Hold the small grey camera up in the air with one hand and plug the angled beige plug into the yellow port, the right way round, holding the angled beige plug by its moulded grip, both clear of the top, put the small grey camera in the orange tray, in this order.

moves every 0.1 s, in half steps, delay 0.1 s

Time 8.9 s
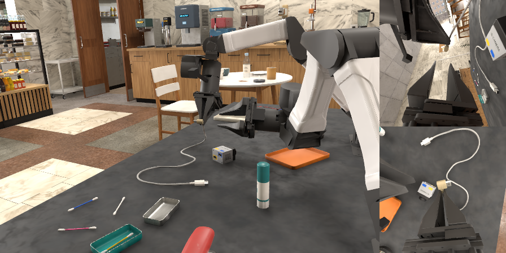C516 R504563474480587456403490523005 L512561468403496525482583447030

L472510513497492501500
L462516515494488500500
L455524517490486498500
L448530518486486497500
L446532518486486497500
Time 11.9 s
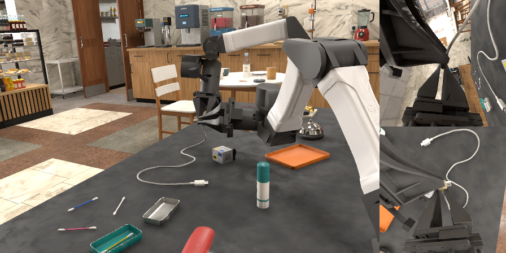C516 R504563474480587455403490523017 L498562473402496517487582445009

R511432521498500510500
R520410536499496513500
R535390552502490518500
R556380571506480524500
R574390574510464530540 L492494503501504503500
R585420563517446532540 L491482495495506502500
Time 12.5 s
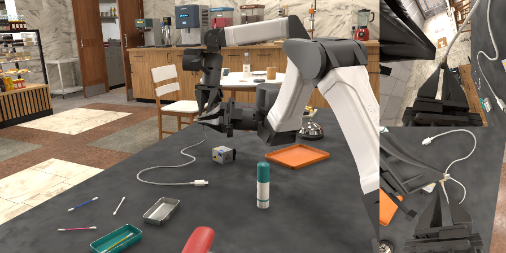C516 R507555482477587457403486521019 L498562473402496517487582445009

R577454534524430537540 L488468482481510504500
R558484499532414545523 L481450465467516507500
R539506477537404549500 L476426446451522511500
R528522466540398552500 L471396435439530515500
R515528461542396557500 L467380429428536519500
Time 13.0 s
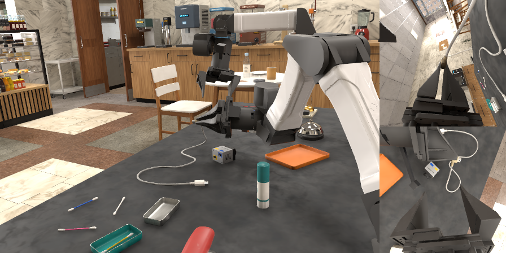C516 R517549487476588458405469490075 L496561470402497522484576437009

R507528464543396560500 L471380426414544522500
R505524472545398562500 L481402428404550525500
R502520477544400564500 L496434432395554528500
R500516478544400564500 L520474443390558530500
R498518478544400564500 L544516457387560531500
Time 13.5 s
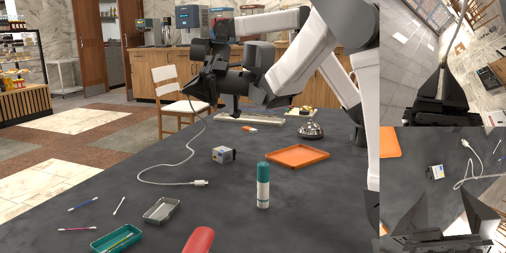C516 R520556479476589461435455438075 L489536456408494539463547420009

R493518478544400564500 L568548473387564536500
R492520477544402564500 L590570483392566540500
R489520479546402563500 L601576488398570546500
R486518480546402563500 L607574490405570551500
R485516479546404565500 L610564493414574557500
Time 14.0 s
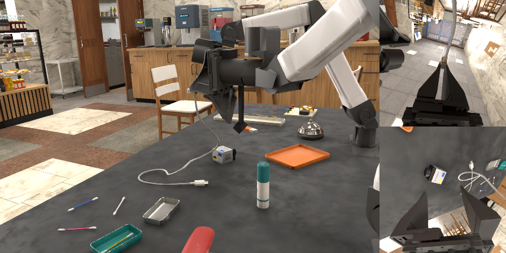C516 R522562473471589464490460409075 L497538450424507564436492424009

R485516479546404565500 L611558496422576562500
R484518481543412560500 L606554492430576565500
R482522485538422556500 L603552488435578569500
R476526489532436549500 L601548488442578572500
R476530495525452540500 L601540490451580576500
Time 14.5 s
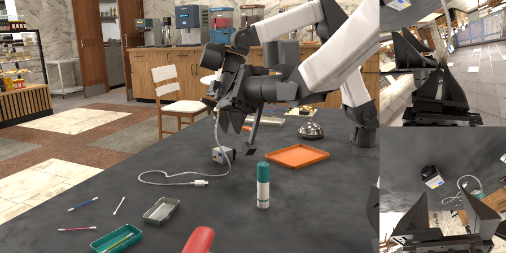C516 R523569468465587466544483412075 L513549448448520583424445465009

R478534500519466529500 L600534491459582578500
R482538502514478520500 L600532491467584579500
R485532501510486513500 L602528492475586580500
R487524499 L602524492482586579500
L597522493488584575500
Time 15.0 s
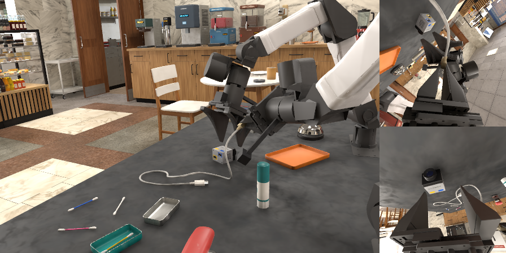C516 R522576467461586467562498422075 L529560444479531593449415517009

L586520493493578568500
L574518492498568559500
L560512493502558550500
L545504496505544538500
L531498497506532530500
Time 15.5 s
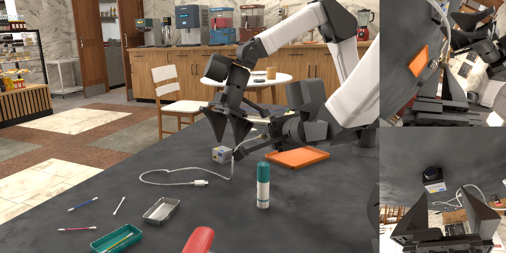C516 R521576467460585467563500422075 L540567442502536593484408536009

hold
L511496498
hold
hold
L503500497503506503500
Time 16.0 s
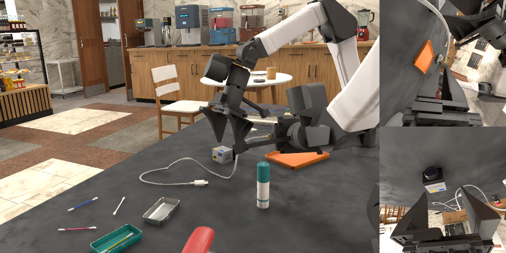C516 R521576467460585467563500422075 L544567442510535593499407536009

hold
hold
hold
R494520510504500501500
R488524519506504502500
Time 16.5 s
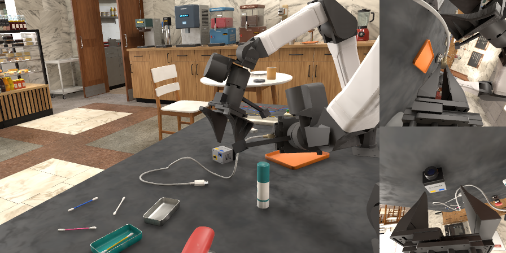C516 R521576467460585467563500422075 L544566442511535593501406535009

R482536525507508505500
R478548530507510505500
R479562526
R484568526506510500500
R488564519504508500500
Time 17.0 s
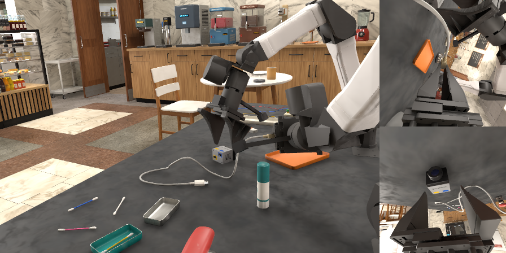C516 R518579469456584469561503421075 L544566442511535593501406535009

R492554514
R494540510
R495530509
hold
R501524509501506498460
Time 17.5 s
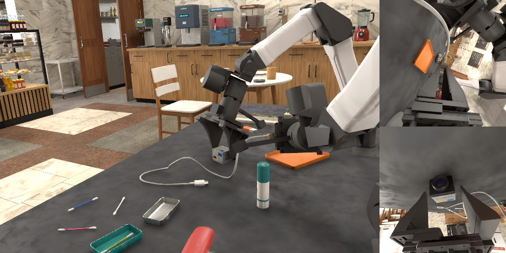C516 R517584470455584470560504420075 L544566442511535593501406535009

R503524510501504496460
R505524510501504496460
R505524510501504496460
R505524510502504494490
R505524510502504494490
R505524510502504494490
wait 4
R496488505501502503500 L499498508500504500500
R491454501499498508500 L497498518499506497500
R493428497499492508500 L494498532498508493500
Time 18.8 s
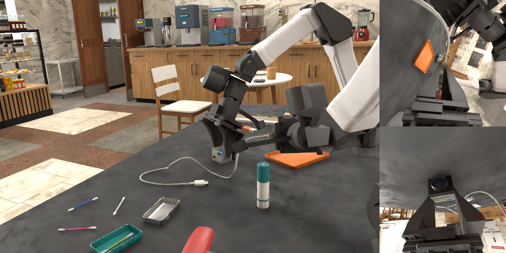C516 R517584470454584470560504420044 L544566442511535593501406535009

R498406495499486508500 L489496545
R510388495501472509500 L487486555502506494500
R522376493501456509500 L492482559505506498500
R547386490502434505500 L497482552507504498500
R570404486502414501500 L500482545508504501500
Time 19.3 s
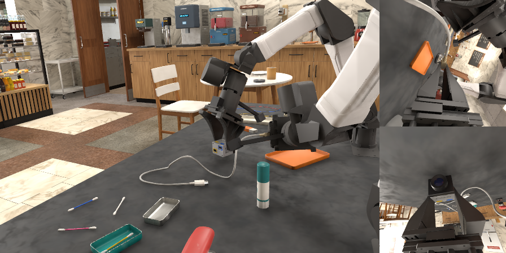C516 R517577470456584468565505424044 L543567448514536592499407536009

R587424485498400499500 L501482535508502501500
R602438481494392500500
R605442478488392504500
R599440476479396509500
R590440477475406514500
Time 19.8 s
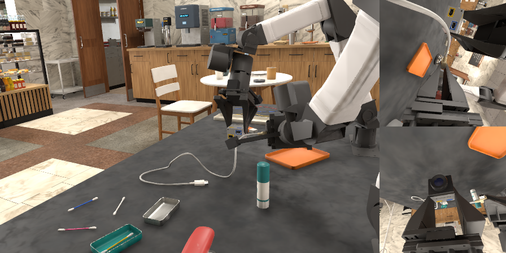C516 R529568468477585453592504462044 L543567451515536592499407536009

R581442478470420516500
R566450480473436515500
R552456482475450514500
R538466485480464512500
R527472485
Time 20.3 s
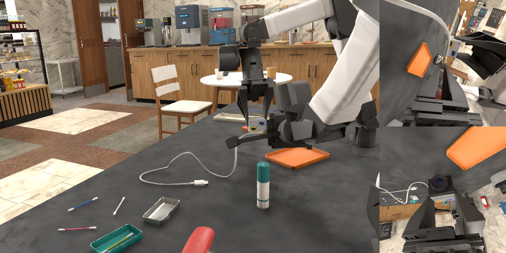C516 R541563466498579439600505502044 L543567452515535592499407536009

hold
R512478492
hold
hold
L500486517504502500500
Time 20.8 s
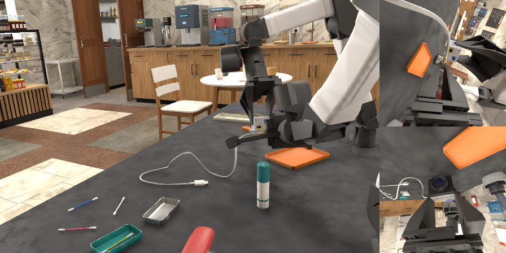C516 R544562465502577436599507512044 L543567452515535592499407536009

R510480495492498503500 L499490519503504499500
L499490525501504498500
L497490531501506498500
L500490534
L501494535499506497500
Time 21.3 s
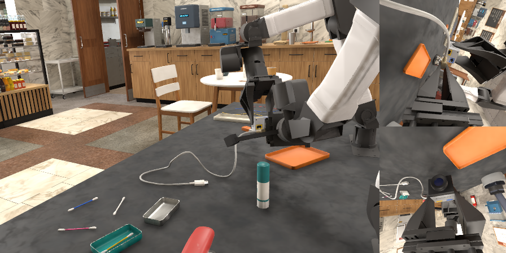C516 R544562465503577436599507513044 L543566454515535592500406535009

L501500530497504497500
L501504526497502497500
hold
L504504517
hold
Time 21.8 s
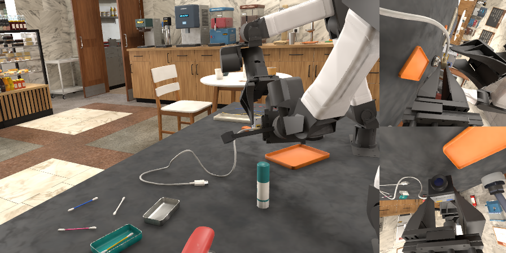C516 R544562465503577436599507513044 L542566457516535592500407536009

hold
L504498512499500497500
hold
hold
L508496514501500498500
L508492518504498500500
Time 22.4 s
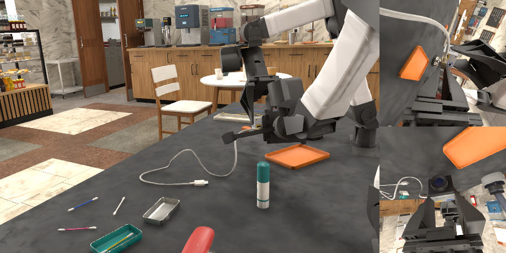C516 R544562465503577436599507513044 L542566457516535592499407536009

L508488523506498500500
L504486527507498503500
R507480492 L497480529509498504500
R508478490490498503500 L492476531
R509476488 L492472531511498504500
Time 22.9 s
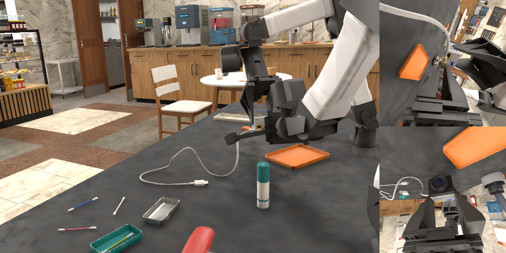C516 R544562465503577436599507513044 L544567458517536592499407536009

R510476487 L493472529
L495474524
R508476484490498503500
L496474522
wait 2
R512474481487498501500 L490474520509500504500
R514472475485498501500 L485472518507502505500
R515472473 L483472517
R517472472483496500500 L480468518509502505500
R520472471 L478454519512502509500
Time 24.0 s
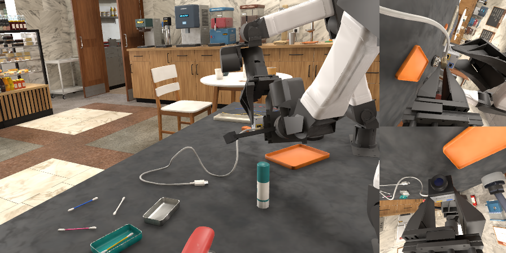C516 R544562465503576436599507513044 L543566460516535592499407536009

R525474469482496495500 L473436520517500511500
R529476468481496493500 L466424521520498514500
R534476468482496491500 L462418522524494516500
R536478469483496489500 L471430521528488515500
L483450517532480512500
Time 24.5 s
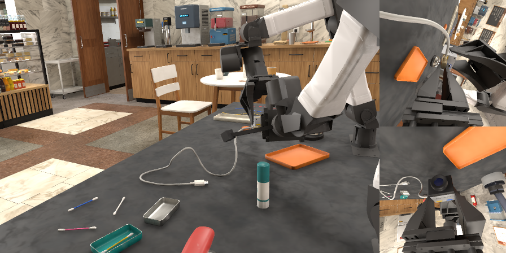C516 R544562465503576435599507513044 L541565460516534593499406535009

R535478466 L488460515539472511500
L492468516544466513500
R532476463482496491500 L492474514545466511500
R527474459479496494500 L492476514539470509500
R525468447474494496500 L497480518530478505500
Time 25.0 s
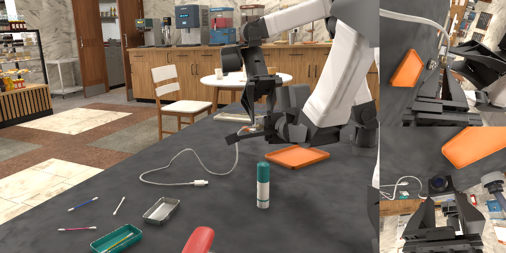C516 R545562465504576435599506513044 L542565461507525596499403525009

R520460437467494498500 L501484524519488501500
R517452427463492503500 L507490526511496500500
R515446418457490505500 L511496528505502498500
R515444416 L513498527503504497500
hold
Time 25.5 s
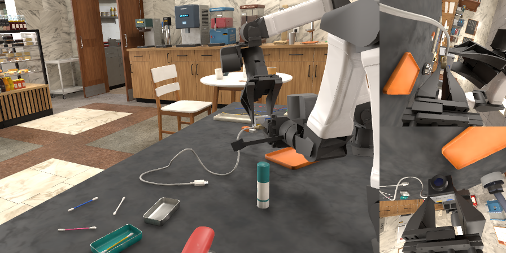C516 R545562465503576435599506512044 L542566462499517598499402517009

hold
R522434404449488504500 L513484528503508497500
R528422389441486503500 L515472534504514495500
R535406366428482502500 L515464538505518493500
R542390341414480501500 L519460540505522491500
R548376326404476499500 L522470537507526494500
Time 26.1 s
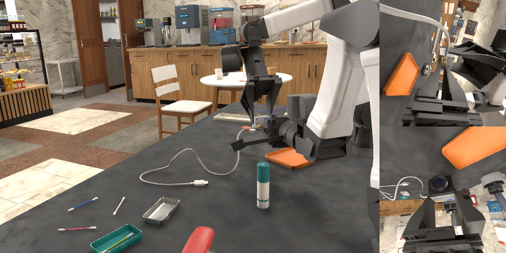C516 R544562465503576435599507512044 L542566463499517598499402517009

R553368314397474499500 L527478534509526499500
R554368315398474497500 L537466538509524505500
L544454543506520511500
L547462544506516507500
L550472543506512502500
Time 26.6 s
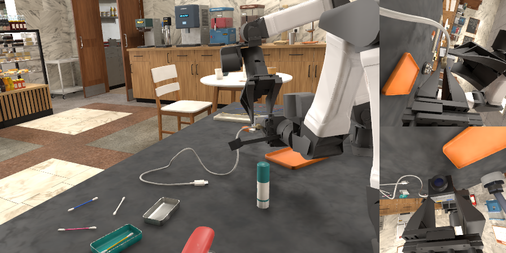C516 R544561464502575433599509513044 L542566463502518598498402518009

L545476539507516498500
R552374327403476497500 L534476535
R542396358422482498500 L527480525505518498500
R531424398444488500500 L521484517503512499500
R519450439466494500500 L513490510501508498500
R508472479487500501500 L506494500500502500500
R503484508502504501500 L501498496498500499500
R498494532512508502500 L497500490498496499500
R498496538514508501500 L495502490
R498498538516508502500
R500494522510506502500 L501500492498498499500
R501488509503504503500 L505500493498500499500
R503484499499502504500 L506498496
R504480491495502502500 L508498497498502499500
R504480491
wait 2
L505498498498500499521
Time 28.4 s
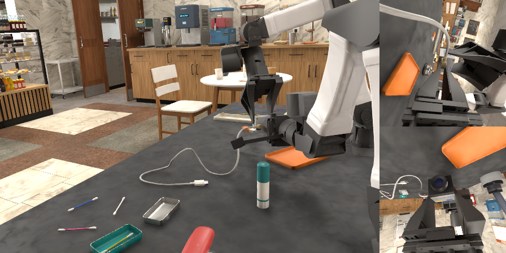C516 R545562466503576435599507513044 L542566463499519598499402519009

hold
hold
L505496498
L504494491
L502492479499500497500
L495488462498498493500
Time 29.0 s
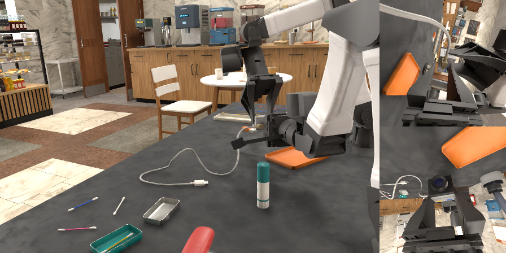C516 R545562466503576435599507513044 L542566463499520598499402520030

L489482440496494488500
R509484493497502503500 L472466423495486479500
R516490493500502504500 L443442414492474465500
R531500493505506504500 L416420407492460450500
R552512492510510502500 L399412401487450433500
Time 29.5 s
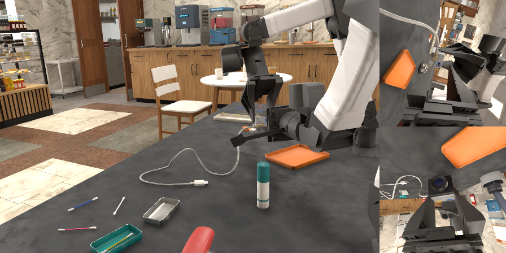C516 R545562465503576435599507513044 L537558454493518598492402518030

R570522491514518501500 L403426396484442421500
R585532490521526502500 L426448392481440411500
R586540493520532503500 L468488384479440410500
R577548495519534505500 L516542375476444413500
R554550499517532506500 L544576380475450422500
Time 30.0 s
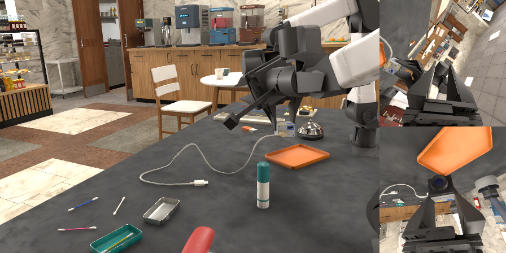C516 R561567463501581441600503506044 L523537438473522594455411508030

R528550500512528507500 L551586391474456434500
R506542500510522508500 L549578412479464449500
R494530500 L537570431480472462500
R489516500505512510500 L523564447482478474500
hold
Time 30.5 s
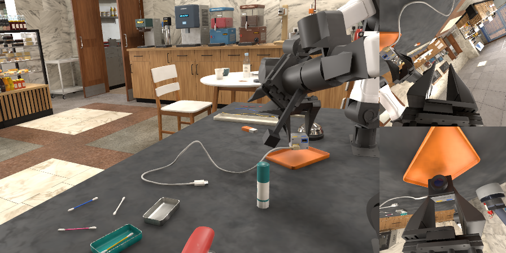C516 R569576463495584446600502495044 L530543424465537586430429503030

R489500500501506509500
hold
hold
hold
hold
R496504500
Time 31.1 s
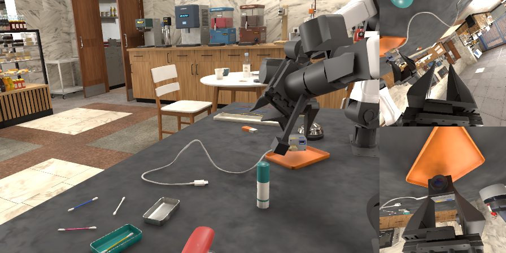C516 R568576463492584447600504492044 L530547422463542583427432502030

R496508500499502502500
R494516500
R492524499500504500500
R491534501
R490542503501504498500
R490546505503506499500
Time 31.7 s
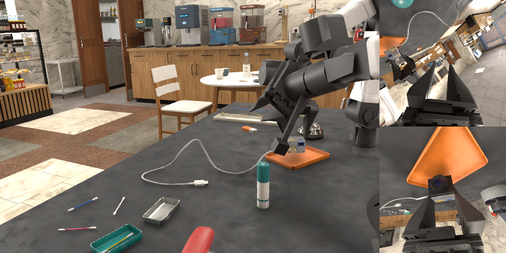C516 R567578463492584447600505492044 L530547422463542583427432502030

R488544504
R485538505502506501500
R484530509502506501500
R484524507
R486518508502506501500
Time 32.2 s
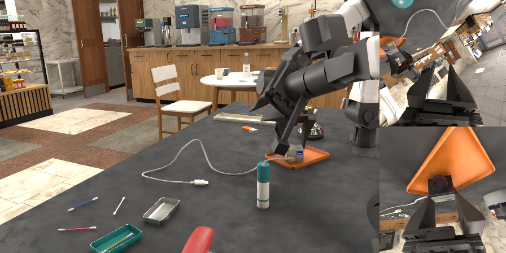C516 R566584463492585447600504491044 L530547422463542583427432502030

hold
hold
hold
hold
R495514507503506499522
hold
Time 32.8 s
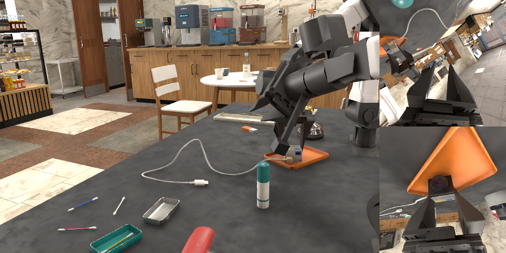C516 R565584463491584447599504491044 L530547422463542583427432502030

hold
hold
R501510509
R503492508503504499500
R505472508
R506448511503506499500
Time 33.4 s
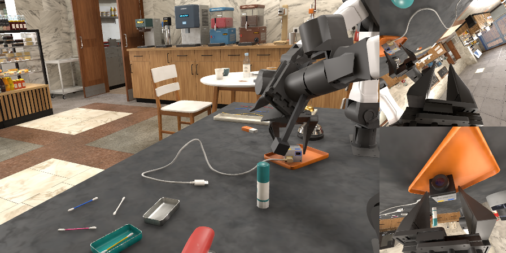C516 R564584463490584447599505490066 L530547422463542583427432502030

R507422516502512501500
R504396529502524505500
R507386548503538508500
R522390571504560506500
R536400591503576503500
